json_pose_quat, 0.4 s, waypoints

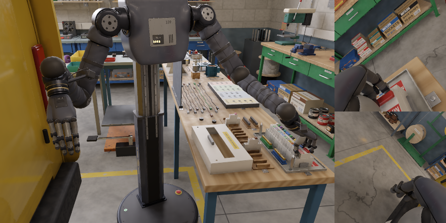R 424 -439 282, 0 0 -100, 100 0 0, 96, tips 15 -12 123, 21 106 124, 4 106 125, -13 107 122, -28 104 102. L 563 452 65, 2 1 -100, -33 -94 -2, 24, tips 15 -20 124, 15 -72 125, 7 -45 63, -10 -43 56, -22 -41 51. Base. Camera 1125 -449 664, -83 38 -41, 42 91 0
{"right": {"position": [0.424, -0.439, 0.282], "rotation": [0.000, 0.707, 0.707, 0.002], "gripper": 0.096, "thumb": [0.015, -0.012, 0.123], "index": [0.021, 0.106, 0.124], "middle": [0.004, 0.106, 0.125], "ring": [-0.013, 0.107, 0.122], "little": [-0.028, 0.104, 0.102]}, "left": {"position": [0.563, 0.452, 0.065], "rotation": [0.009, -0.985, 0.170, -0.010], "gripper": 0.024, "thumb": [0.015, -0.020, 0.124], "index": [0.015, -0.072, 0.125], "middle": [0.007, -0.045, 0.063], "ring": [-0.010, -0.043, 0.056], "little": [-0.022, -0.041, 0.051]}, "base": [0.000, 0.000, 0.000]}

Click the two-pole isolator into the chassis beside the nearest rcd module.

{"right": {"position": [0.428, -0.436, 0.282], "rotation": [0.000, 0.707, 0.707, 0.000]}, "left": {"position": [0.566, 0.455, 0.062], "gripper": 0.010, "thumb": [0.017, -0.037, 0.120], "index": [0.017, -0.055, 0.122], "little": [-0.021, -0.041, 0.052]}}
